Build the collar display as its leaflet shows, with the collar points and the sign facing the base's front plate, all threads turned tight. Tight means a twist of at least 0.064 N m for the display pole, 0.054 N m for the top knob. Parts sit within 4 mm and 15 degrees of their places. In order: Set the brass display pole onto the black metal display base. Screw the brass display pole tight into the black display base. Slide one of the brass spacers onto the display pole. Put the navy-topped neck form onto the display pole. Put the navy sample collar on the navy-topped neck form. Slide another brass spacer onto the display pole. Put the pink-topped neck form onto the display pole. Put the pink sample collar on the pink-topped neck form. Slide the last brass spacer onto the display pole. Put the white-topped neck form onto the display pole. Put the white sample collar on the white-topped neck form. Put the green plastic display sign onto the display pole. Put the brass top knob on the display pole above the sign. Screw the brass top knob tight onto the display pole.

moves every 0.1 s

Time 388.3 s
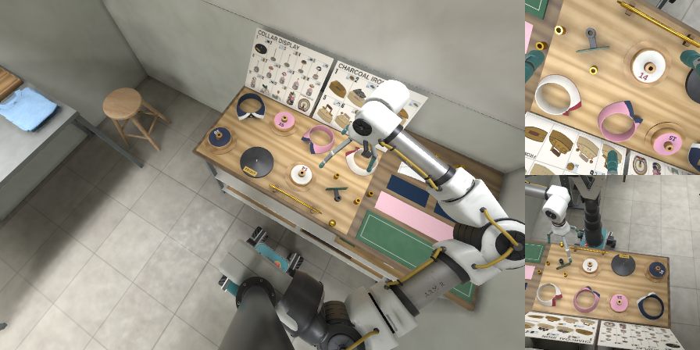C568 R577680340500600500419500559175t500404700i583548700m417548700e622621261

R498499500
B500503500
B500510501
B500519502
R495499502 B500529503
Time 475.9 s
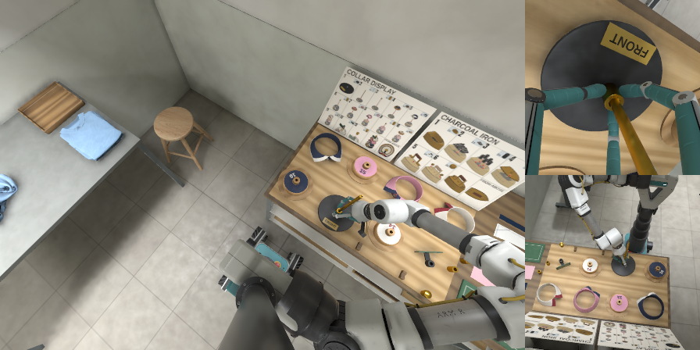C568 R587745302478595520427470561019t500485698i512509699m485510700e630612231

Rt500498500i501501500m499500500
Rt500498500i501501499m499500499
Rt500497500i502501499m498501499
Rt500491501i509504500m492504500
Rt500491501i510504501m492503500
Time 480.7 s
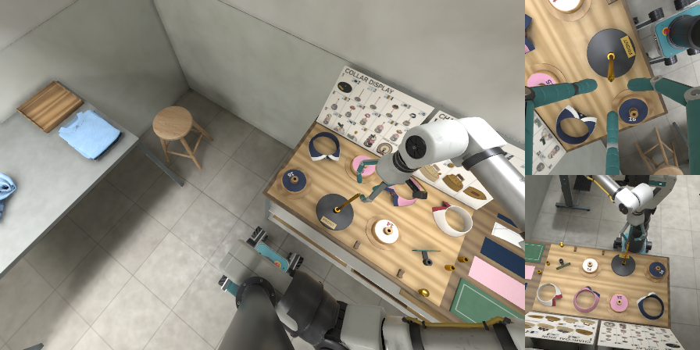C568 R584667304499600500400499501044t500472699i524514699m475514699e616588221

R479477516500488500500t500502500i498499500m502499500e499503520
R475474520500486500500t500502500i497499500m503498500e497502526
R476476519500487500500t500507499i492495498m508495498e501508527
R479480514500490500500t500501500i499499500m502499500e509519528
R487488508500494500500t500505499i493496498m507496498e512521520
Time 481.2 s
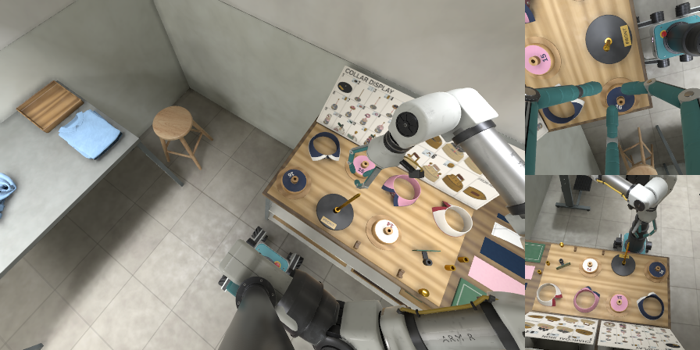C568 R576658312499600500401499484027t500478698i517509698m484509698e616590232

Rt500497501i505503501m495503501
hold
R498498499i505503502
hold
hold
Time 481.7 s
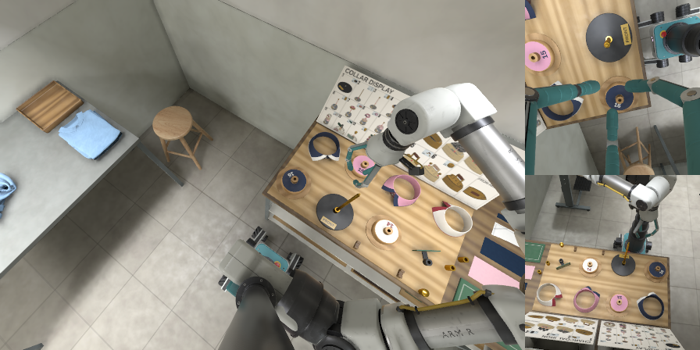C568 R575657312499600500402499481036t500476699i521512700m479512699e618593235

R499499500
R500498499
R503497497501500500500
R505496496e503499488
R508494495502500501500e503498484
R510492494503500501500e503497481
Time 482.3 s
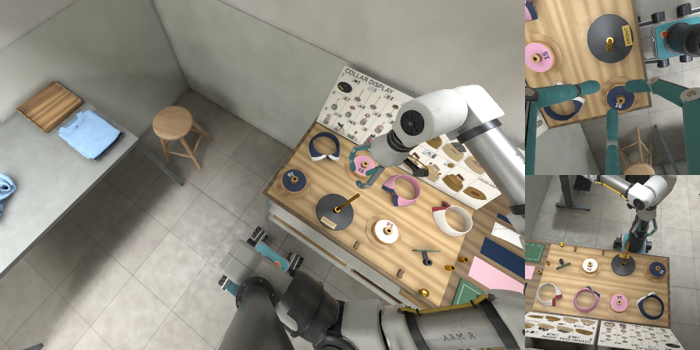C568 R577656311499600501402499481036t500476699i521512700m479512699e618592232

R513491493503500501500e504498477
R516490490503501501500e503497474
R518489489504501502500e503498470
R519487487505500502500e503498466
R521486486506500503500e503500463
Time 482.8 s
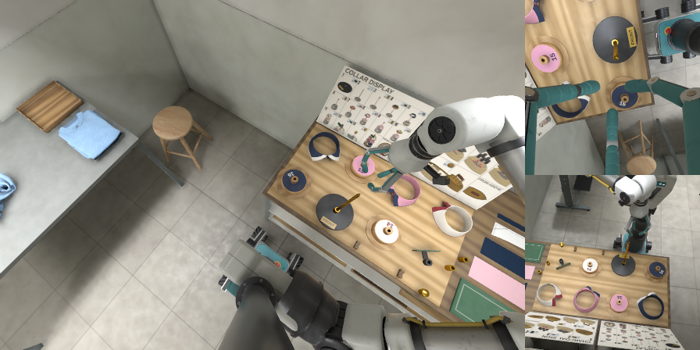C568 R584652308496600507402497482036t500476699i521512700m479512699e619591220

R522485484507500503500e503501460
R523485483507500504500e503503457
R524485481508499504500e502505454
R523485480509499505500e502508452
R523485479511499505500e502512450
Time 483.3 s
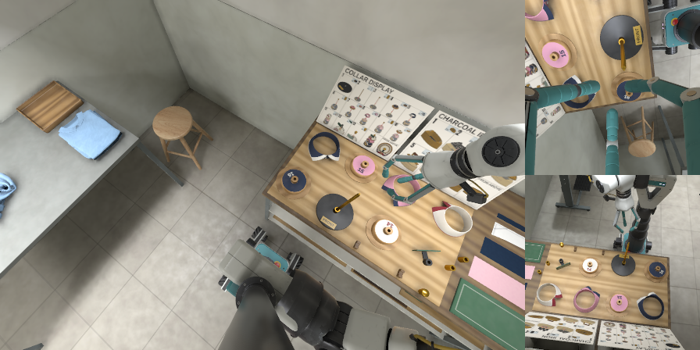C568 R595645301490598518402493481036t500476699i521512700m479512699e619591202

R522485478512498506500e502516449
R522485477514497507500e502521448
R520486477515496507500e502526449
R519487478516496507500e503531450
R516488480518495508500e503536453
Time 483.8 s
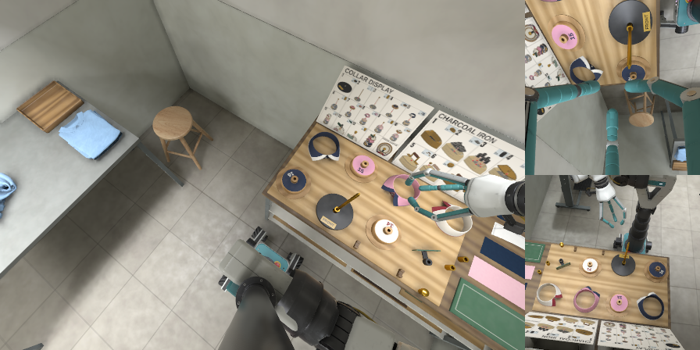C568 R604639293479590538404488475036t500476699i521512700m479512699e619600181

R513489482519494508500e504541456
R511489484521492508500e504545460
R508490486522491508500e506551465
R504491489523490508500e507555470
R501491493524490508500e509559478
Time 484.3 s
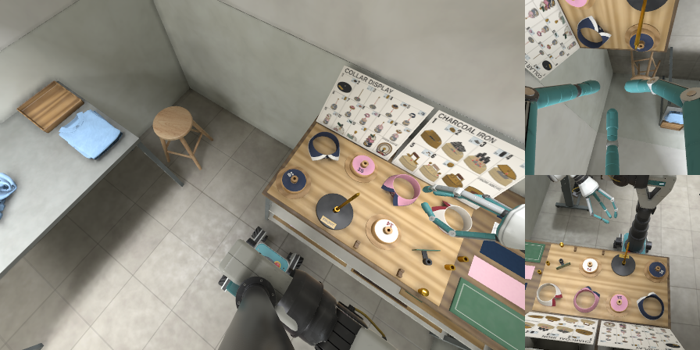C568 R608634288463571560410487459036t500476699i521512700m479512699e620619164

R497490498526488508500e510561485
R493490502527487508500e511563492
R489488506527486507500e513562501
R484487510527486507500e516563512
R480486514526485507500e518563521
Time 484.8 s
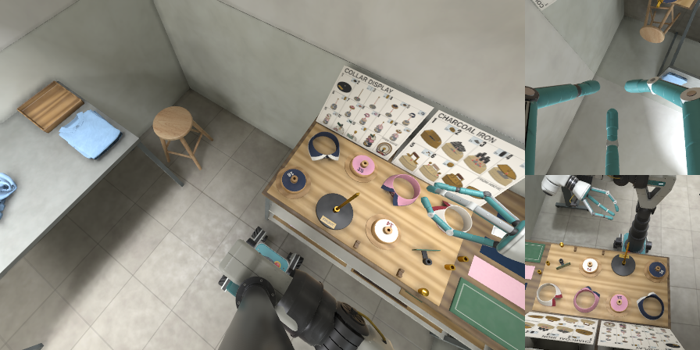C568 R604627290443538573420498439036t500476699i521512700m479512699e625643161

R477486517525484508500e518559529
R472485519522483509500e519554539
R469486522518481511500e519545547
R467489522514480513500e516534548
R464492521509478513500e514526550
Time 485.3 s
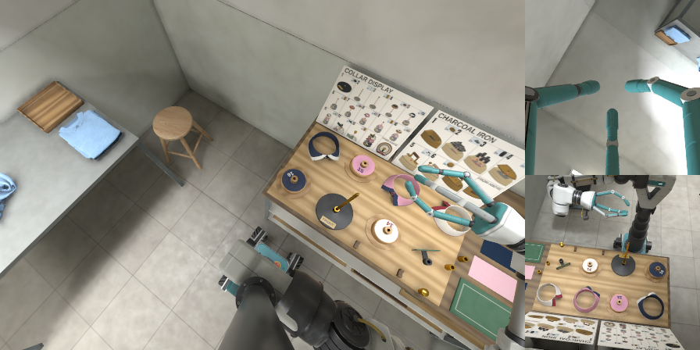C568 R591620297422506562438509422036t500476699i521512700m479512699e633665178

R460495521505476513500e513517554
R457496522502474512500e512509558
R454498523499474510500e510503561
R452499525497475506500e508495563
R449503527496476502500e505489567
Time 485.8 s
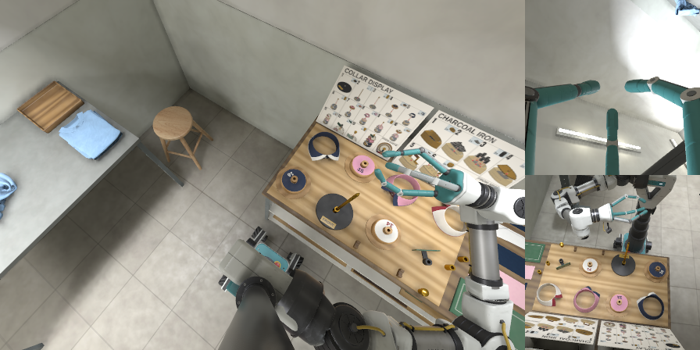C568 R572618304405490529471503404036t500476699i521512700m479512699e638669205

R447507530495477498500e502481568
R445512532494478493500e498474570
R444517533493480488500e493467571
R443522533493482483500e488460568
R444526532493484479500e482455567
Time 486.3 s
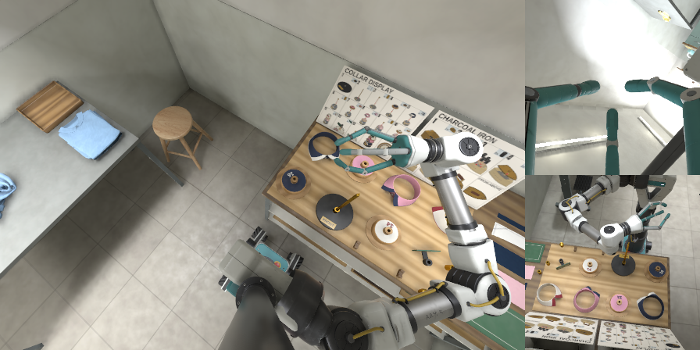C568 R551623314400499499501496400036t500476699i521512700m479512699e637657237

R447529529493486476500e477452563
R452532526493487474500e473451556
R457533523493489472500e469447552
R463534521494491471500e466447544
R470532519495492470500e462446539
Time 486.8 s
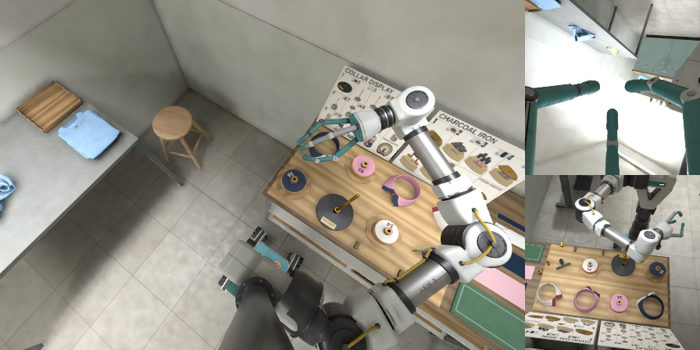C568 R530641325410536475519479404036t500476699i521512700m479512699e625635262

R477531517496494470500e460449534
R484528515496495470500e458452530
R491525515497497470500e458454524
R496521513497498471500e457456520
R500517512498499472500e457459516
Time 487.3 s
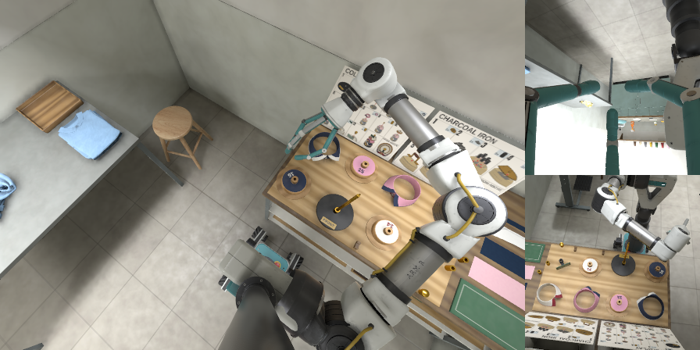C569 R526656332436568465514465407036t500476699i521512700m479512699e607614275

R504513512499499473500e457463513
R507509512500500474500e459467511
R509505511500501475500e461471508
R510502509500501477500e463474506
R511500508500502479500e466478505
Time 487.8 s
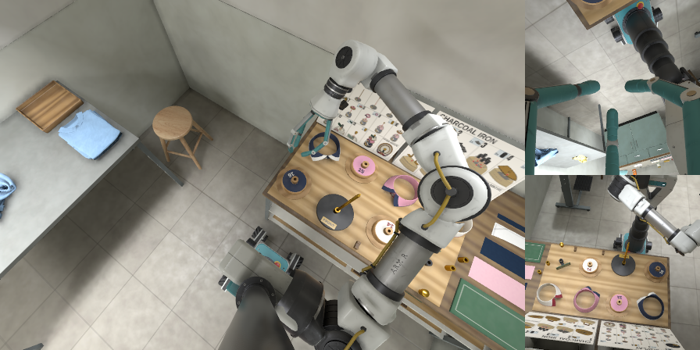C569 R532661336463585463501461408036t500476699i521512700m479512699e590600279

R510497507501502481500e469481503
R509496507501502483500e471484502
R508495505501501485500e474487502
R507494504501501488500e479490502
R506495504501501490500e484493501
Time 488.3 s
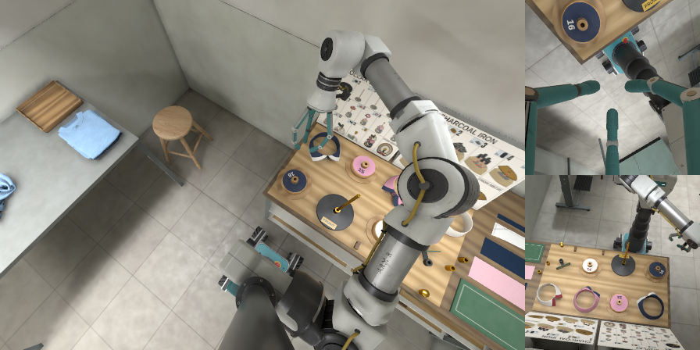C569 R539660340487593465488463408036t500476699i521512700m479512699e578592280

R504496502501501492500e488495501
R503496501e491496501
R500497500500501497500e495499501
hold
hold
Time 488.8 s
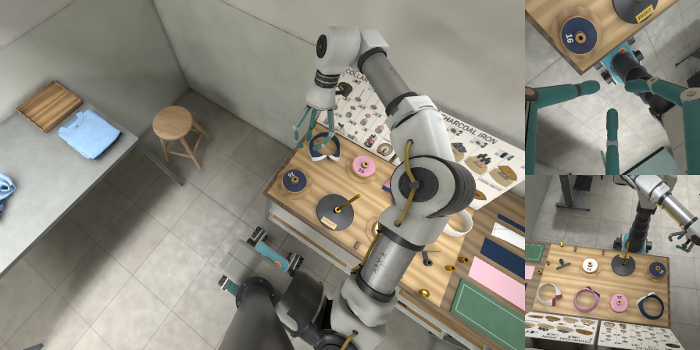C569 R541659340494594465484465408036t500476699i521512700m479512699e574590280

hold
hold
R498512500501494500500
R497527500501488500500
R496545500500481500500
R496556500500476500500
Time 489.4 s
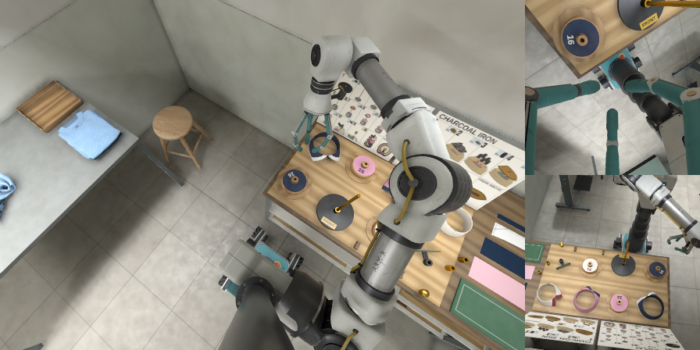C568 R541665341497594465491465407036t500476699i521512700m479512699e575593282

R495563499500472500500e498521517
R496567498500471500500e502526518
R495568498500471500500e504532520
R495567499501471500500e505533519
R496567498501471500500e505536519
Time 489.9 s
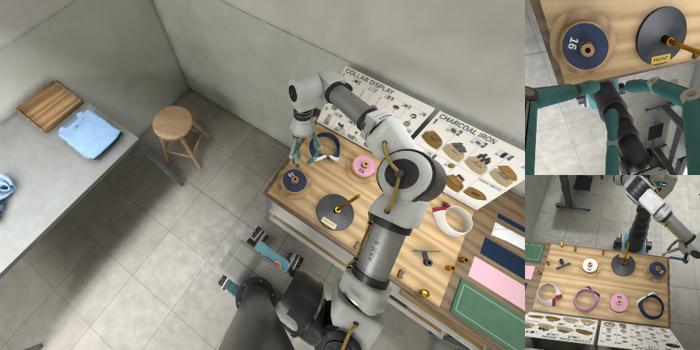C569 R541696340512594467534465413036t500476699i521512700m479512699e576604290

R496567498501471500500e505538518
R496566497501471500500e502538518
R496562498501472500500e499535516
R497552498501477500500e500532513
R497539498500483500500e504529509
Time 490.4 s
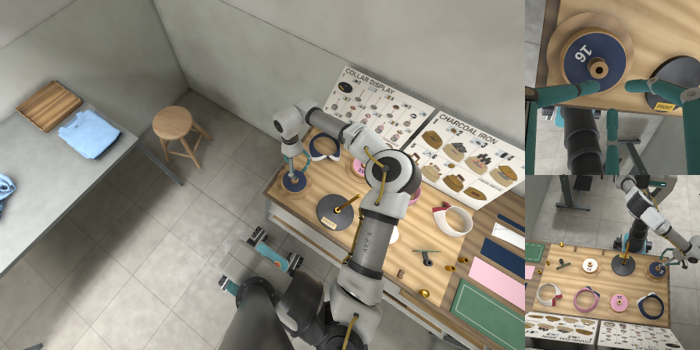C569 R540722340524594475564465432036t500476699i521512700m479512699e577619296

R498522499500490500500e504521506
hold
hold
hold
R499500500
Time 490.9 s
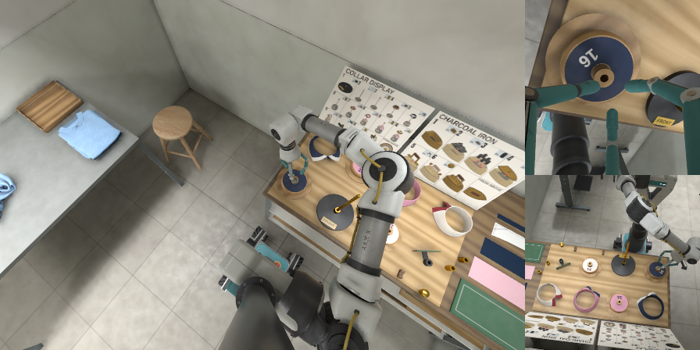C569 R540730340526594477572465440036t500476699i521512700m479512699e578624298

hold
R499505499
R499515499
R499524498
R499526499e505526505
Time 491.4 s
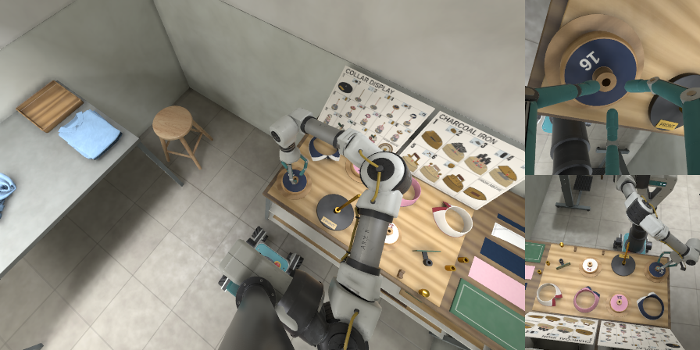C569 R540735340526594477572465440036t500476699i521512700m479512699e578627299

R499524499e505526505
R500523500e505525503
R500518500
hold
hold
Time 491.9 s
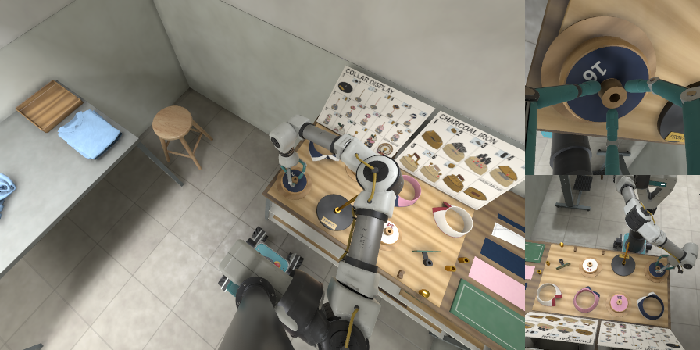C569 R540743340526594477572465440035t500477699i521512700m479512699e579635300

hold
Rt500501501i497498500m502499501
Rt500503501i495497500m504498501
Rt500503501m504498500
Rt500504500i500500499m505497499
Rt500501500i497498499m503498499
Rt500508497i487492495m511494496
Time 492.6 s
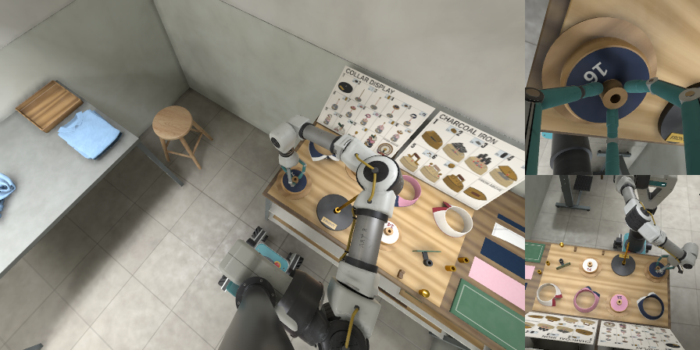C569 R540743340526594478572466440030t500480700i520512700m482510700e579635300

Rt500515495i478487492m520489492
Rt500519493i473485489m525486489
R499498499t500512496i481489493m517490494
R499488499
R499475499
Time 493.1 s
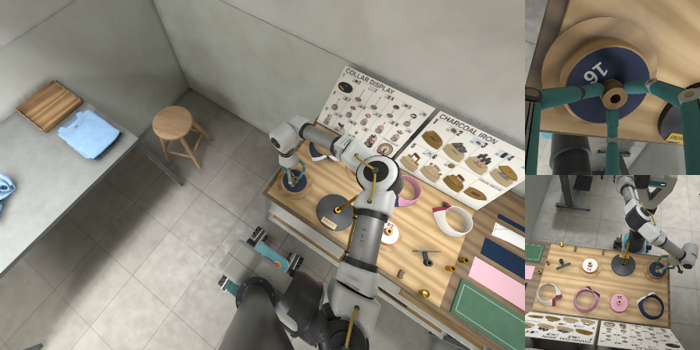C569 R540743340526594477572465440027t500482698i518511699m483509699e579635300

R499459499500497500500t500513497i480488493m519490494
R499448499500492500500t500515496i478487492m521490493
R499440498501483500500t500517494i475485490m523489491
R501436495501475500500t500518494i474485490m524489491
R505435490500469500500e512456478
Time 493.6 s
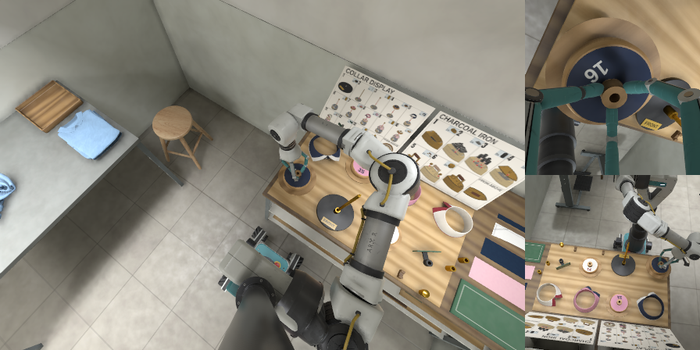C569 R541722339529594483581466453026t500482698i518511699m484509699e581621295

R511436486500467500500i474484489m524489490e519456472
R515438483500467501500e525460468
R518439481500467501500e529464464
R519439481499467501500e531468461
R520439480499467500500
